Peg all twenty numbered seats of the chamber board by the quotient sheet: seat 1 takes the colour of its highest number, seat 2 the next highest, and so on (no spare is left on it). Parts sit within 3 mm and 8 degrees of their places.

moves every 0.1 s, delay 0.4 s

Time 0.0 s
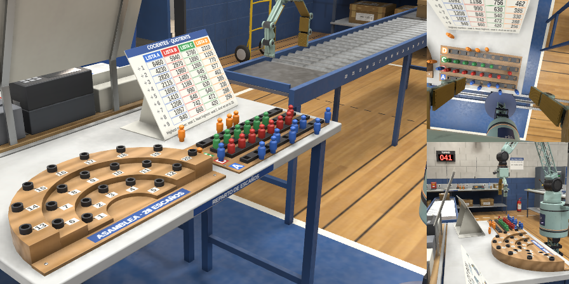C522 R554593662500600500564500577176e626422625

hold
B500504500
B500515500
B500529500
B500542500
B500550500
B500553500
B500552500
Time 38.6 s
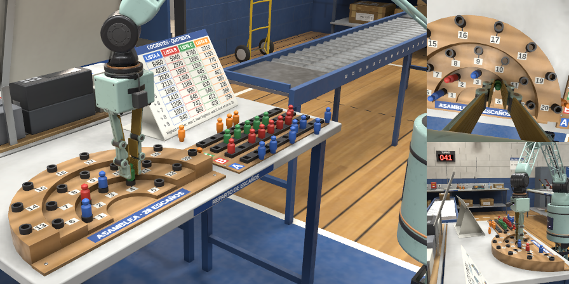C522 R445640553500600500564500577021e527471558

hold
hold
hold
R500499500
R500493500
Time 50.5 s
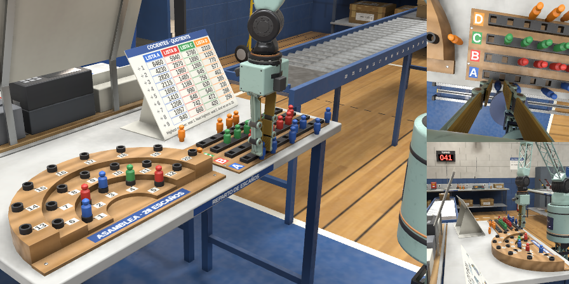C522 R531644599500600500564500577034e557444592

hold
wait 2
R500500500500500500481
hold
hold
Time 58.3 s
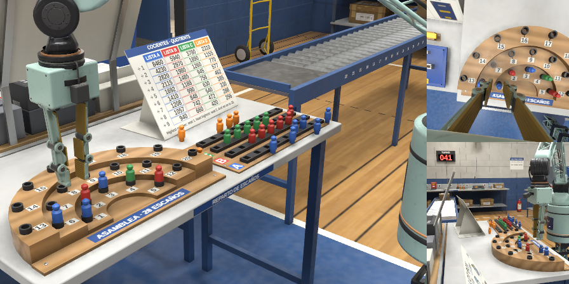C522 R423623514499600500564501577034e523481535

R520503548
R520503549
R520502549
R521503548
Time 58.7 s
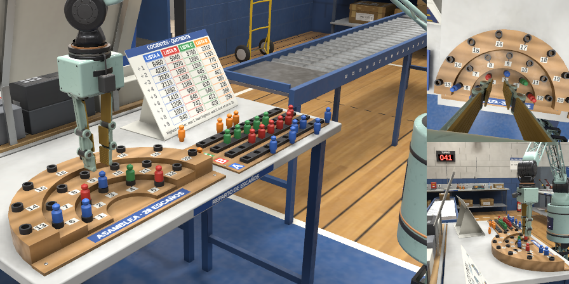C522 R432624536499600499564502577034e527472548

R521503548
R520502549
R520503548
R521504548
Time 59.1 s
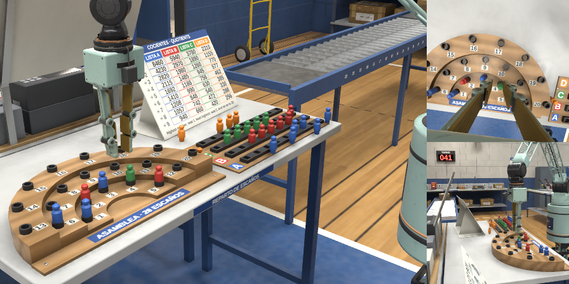C522 R441626557499600499564502577034e531466560

R521503548
R520502548
R521504548
R520503548
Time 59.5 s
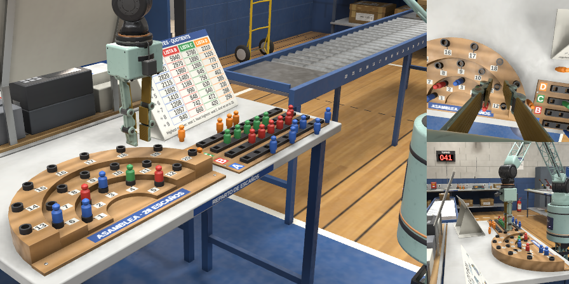C522 R450628579499600499564501577034e535462572

R520503549
R520503549
R521503548
R520504545
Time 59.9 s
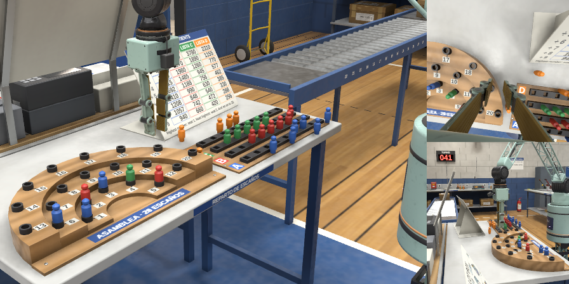C522 R459629600499600499564501577034e539459585

R517505541
R513507533
R509509521
R505508510
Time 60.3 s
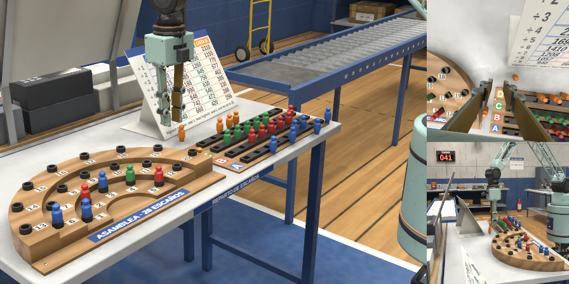C522 R468630622499600499564501577034e543458598

hold
hold
hold
hold
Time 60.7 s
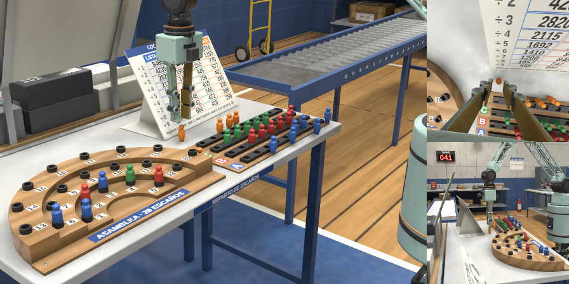C522 R473633634499600499564501577034e545459607

R500512500
R499524500
R499528500
R500522499
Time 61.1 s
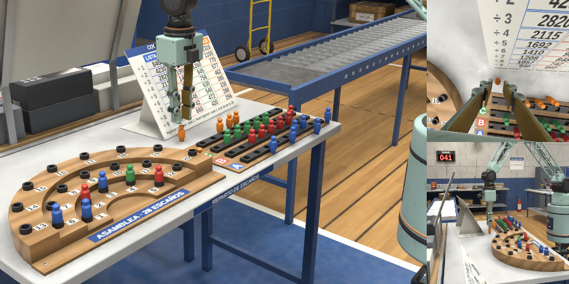C522 R473634634500600500564500577034e545459607

R500512499
R500504500
hold
hold
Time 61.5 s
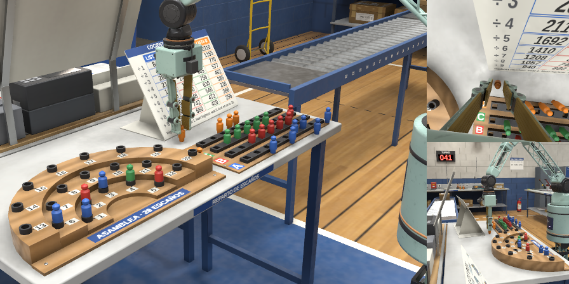C522 R473643634500600500564500577034e540464609

R500501500500500500481
R500500500
hold
hold
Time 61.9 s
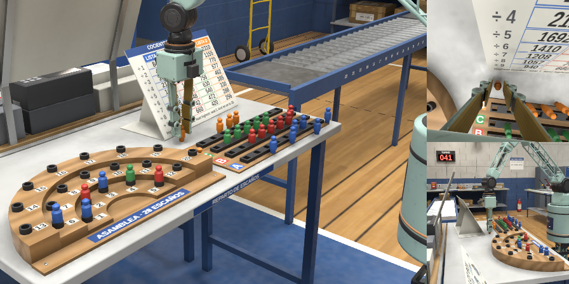C522 R473645634500600500564500577034e539466609

hold
hold
R500499500
R500493500500500500490
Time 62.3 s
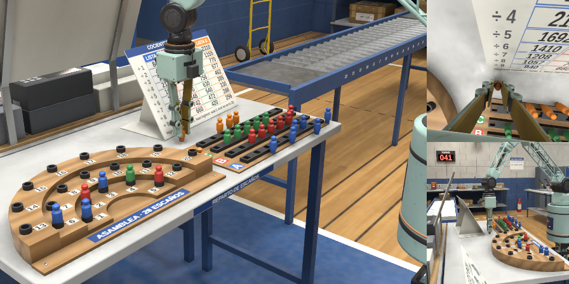C522 R473645634500600500564500577021e539466609

R500485499
R499474497
R496468493
R489473481
R482483468
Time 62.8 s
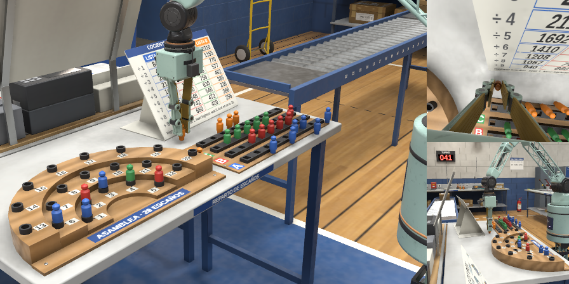C522 R473643634500600500564500577021e539465609

R476492459
R474495455
R474496453
R474496454
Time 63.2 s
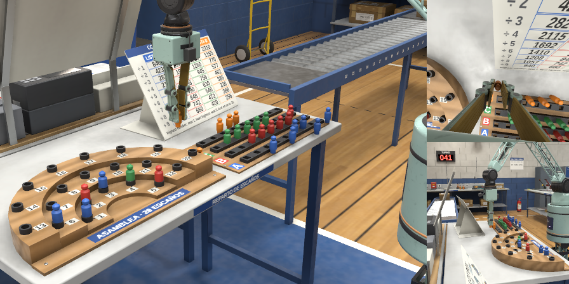C522 R469631628499600500564500577021e544459604

R475495454
R474496455
R474496454
R474496454
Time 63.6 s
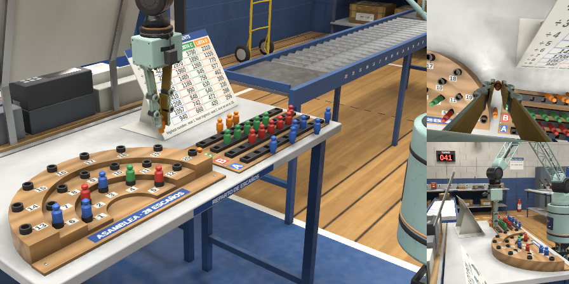C522 R458629608501600501564499577021e539460592

R474495455
R474496455
R474496454
R474495454
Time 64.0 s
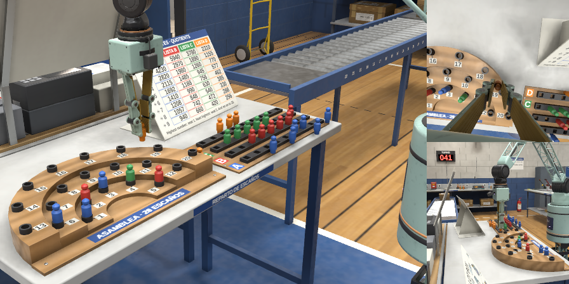C522 R447627588501600501564499577021e535463580

R474496455
R474496455
R474498455
R474500455
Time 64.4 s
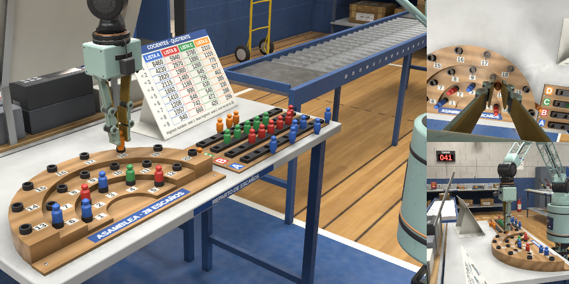C522 R436624568501600501564499577021e530468568

R474502454
R474504454
R474505454
R474507456
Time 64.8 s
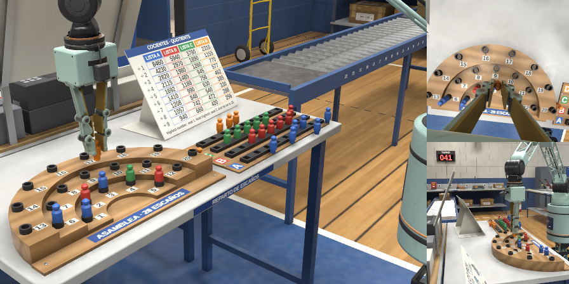C522 R425623548501600501564499577021e524475556

R477511461
R482516469
R489517480
R494515492
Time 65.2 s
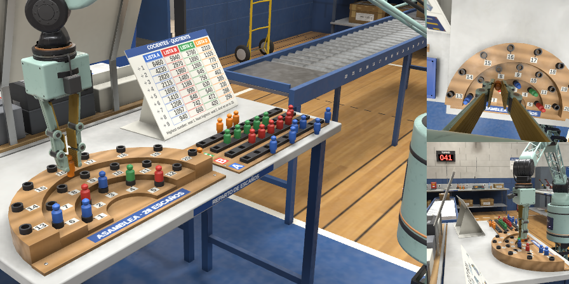C522 R413624527501600501564498577021e518486545

R499509499
R500503501
hold
hold
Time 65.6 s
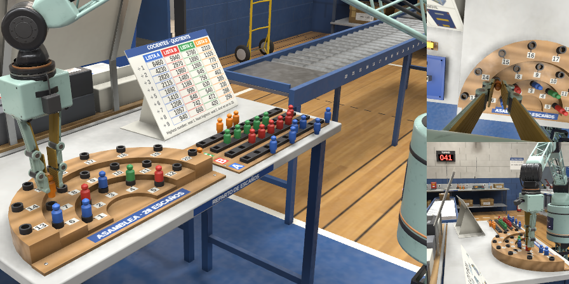C522 R407631515501600501564498577021e512498536

hold
R500502500
R500504500
R499505500
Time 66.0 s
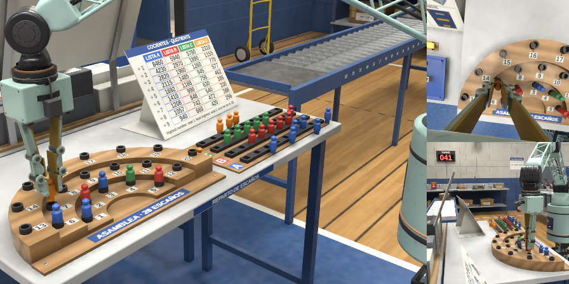C522 R407632515500600500564500577021e512498537

R499504501
R500504501
R500504500
R500505500
R500505500
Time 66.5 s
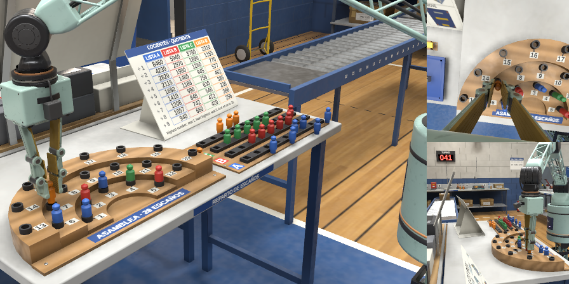C522 R407633515500600500564500577021e512500537

R500505500
R501504500
hold
hold
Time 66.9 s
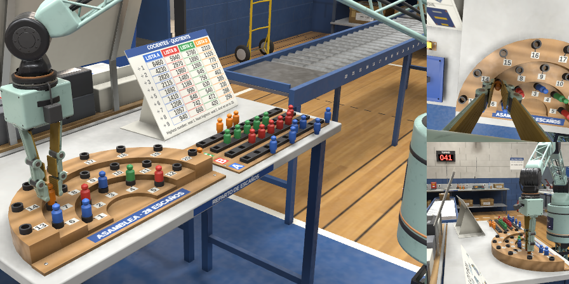C522 R406635515500600500564500577021e511500537

R500500500
hold
R500500500500500500513
hold
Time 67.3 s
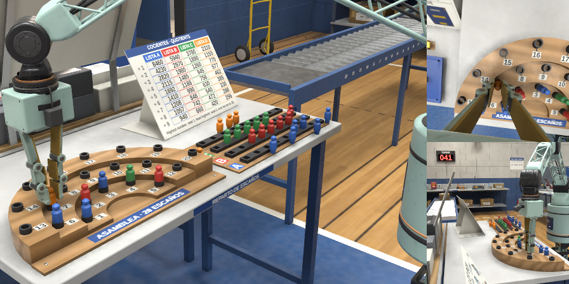C522 R407637515500600500564500577021e511501537

hold
hold
R500499500
R500493500
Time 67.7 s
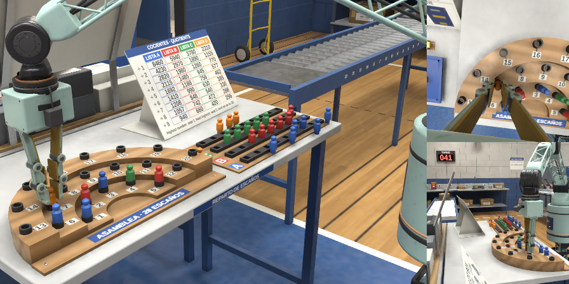C522 R407637515500600500564500577022e511501536

R500485500
R502473501
R506466504
R517473512
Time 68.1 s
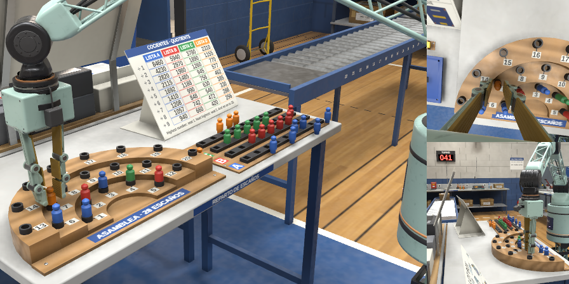C522 R407637515500600500564500577034e511501536

R528486520
R537495526
R542499529
R544501530
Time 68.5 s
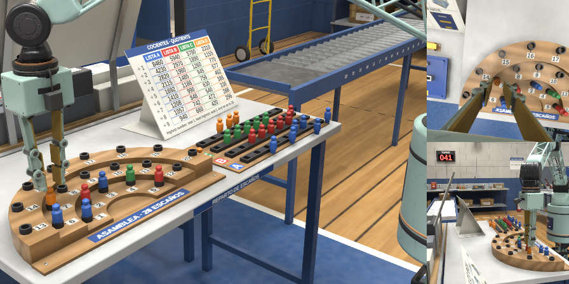C522 R408626516499600500564501577034e514494537

R544502530
R545502530
R544502530
R543502531
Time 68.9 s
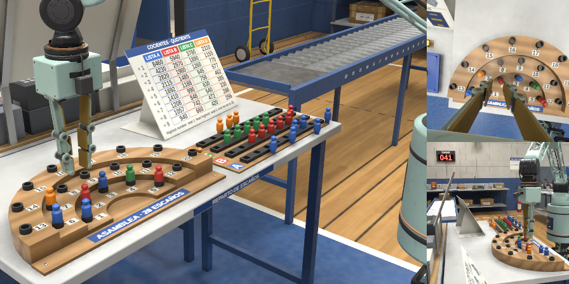C522 R423623527498600500564501577034e524477544

R544502531
R544502530
R544502530
R543502530
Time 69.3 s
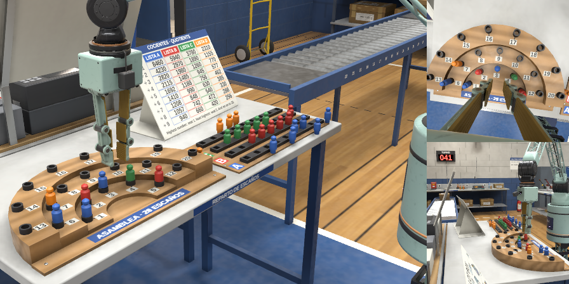C522 R442624540498600499564502577034e534464551

R544502530
R544503530
R543503531
R543502531
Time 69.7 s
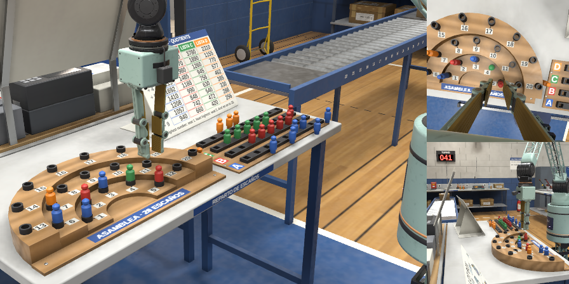C522 R462625554498600499564502577034e543453559

R544502530
R543502530
R543503530
R544503530
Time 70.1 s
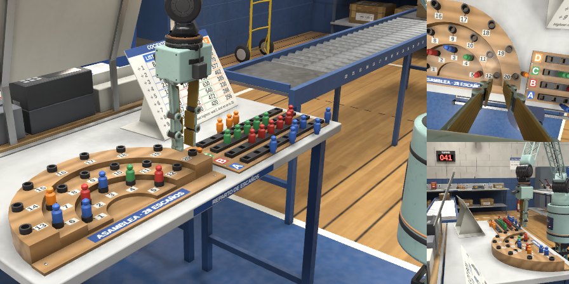C522 R481626567498600499564502577034e552446567

R544502530
R543502531
R543502531
R543503530
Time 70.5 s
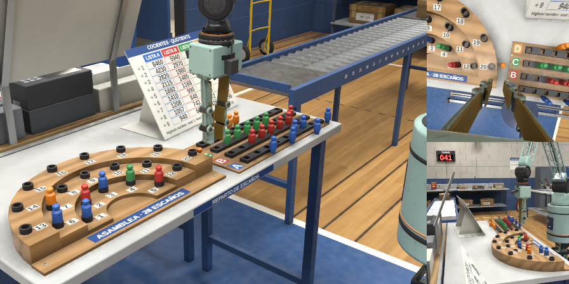C522 R500627581498600499564502577034e560440575

R543503530
R539504528
R534506524
R524509517
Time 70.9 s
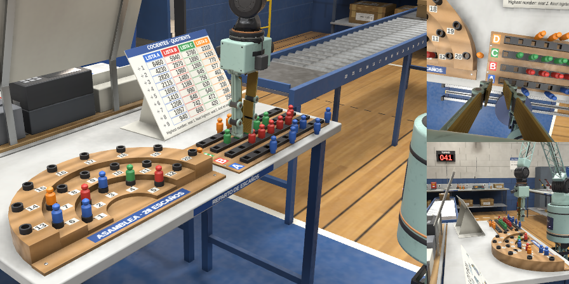C522 R520628594498600499564502577034e568436585

R514509510
R505506504
R501502501
hold
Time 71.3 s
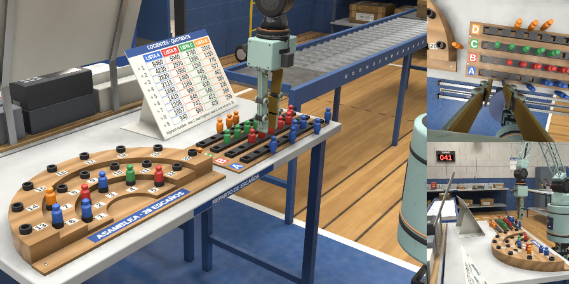C522 R537630606498600499564502577034e574434595

hold
hold
hold
R499513500
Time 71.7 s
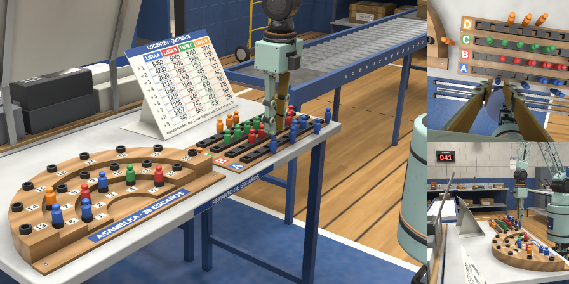C522 R541632609499600499564501577034e573435597

R499524500
R499528501
R501522500
R501512500
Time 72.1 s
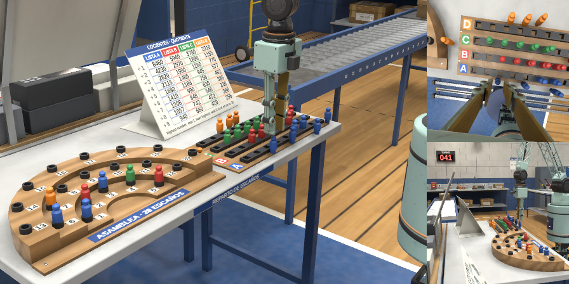C522 R541632609500600500564500577034e573435597

hold
R501499500
hold
hold
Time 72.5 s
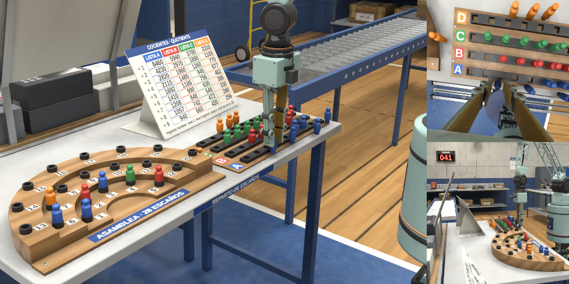C522 R541643609500600500564500577034e562443601

hold
R500500500500500500481
hold
hold
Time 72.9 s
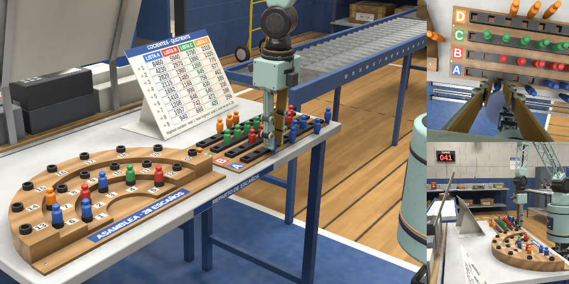C522 R541644609500600500564500577034e562443601

hold
hold
hold
R500496500
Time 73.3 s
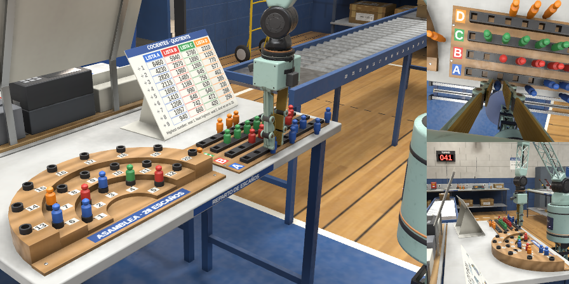C522 R541644609500600500564500577026e562443601

R499489500500500500490
R498479499
R495470497
R486470492
R471479485
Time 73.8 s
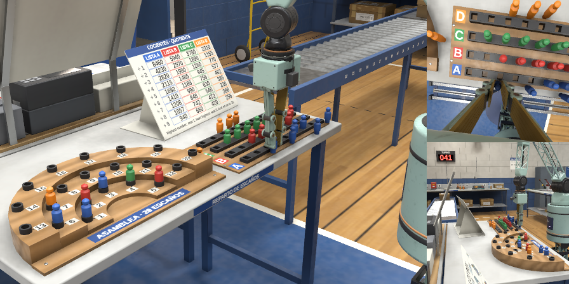C522 R541643609500600500564500577021e562443601

R459489479
R454494475
R452496474
R451496474
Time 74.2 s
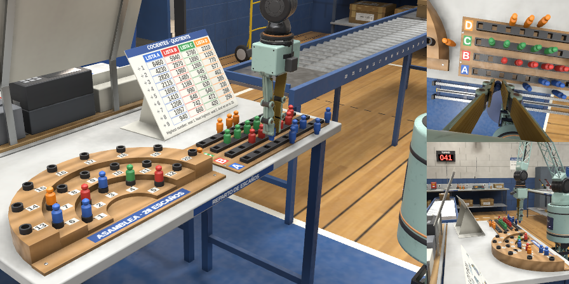C522 R538632608499600500564500577021e572435595

R452497474
R451497473
R451497473
R452497474
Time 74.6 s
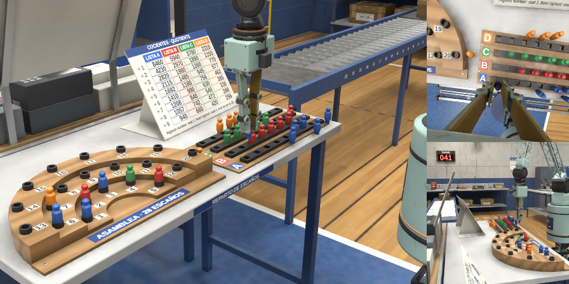C522 R519628598502600501564498577021e567436585

R452497475
R452497474
R451498474
R451499474
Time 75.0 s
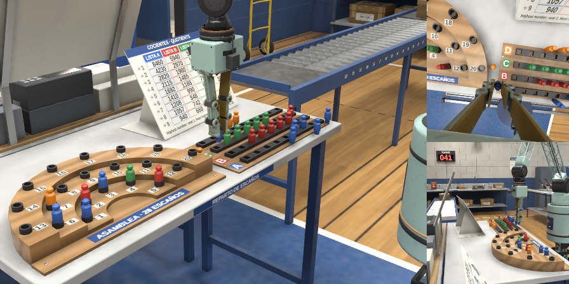C522 R498626586502600501564498577021e559441577

R452499474
R452499474
R452498474
R452499474
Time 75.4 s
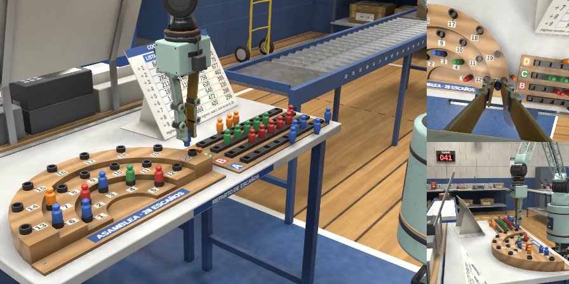C522 R477624575502600501564498577021e550448570

R452500474
R451501474
R452501475
R452502475
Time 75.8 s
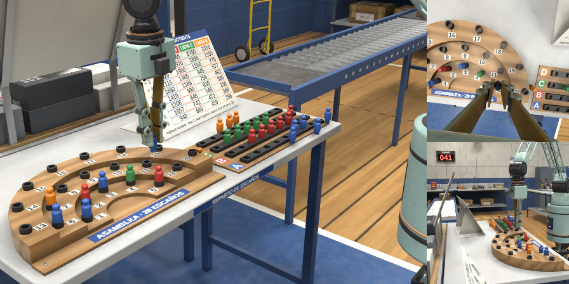C522 R456623563502600501564498577021e540457564

R452504474
R451506474
R455511476
R461517480
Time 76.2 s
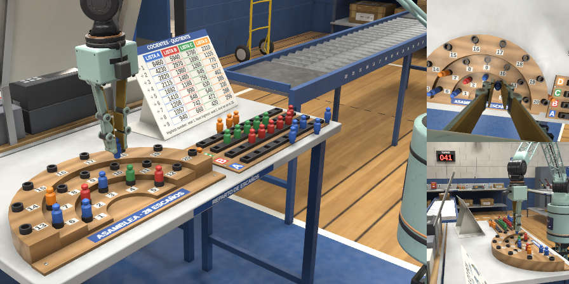C522 R435623552502600501564498577021e529469557

R472520486
R485519492
R494513497
R498506500
